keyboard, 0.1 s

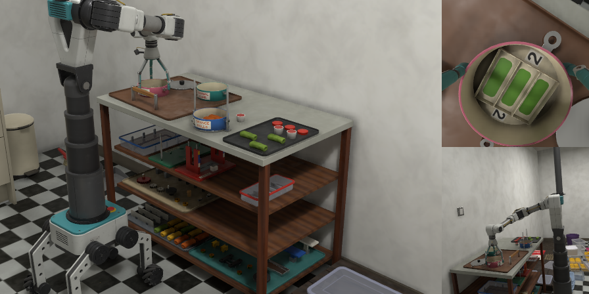R -342 956 3054, 0 100 0, 74 0 67, 150, tips 0 -82 201, 70 41 201, -70 41 201. Base. Camera 995, 0 39 92, 100 0 0

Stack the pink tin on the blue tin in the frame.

> d1 r11 s1 x15
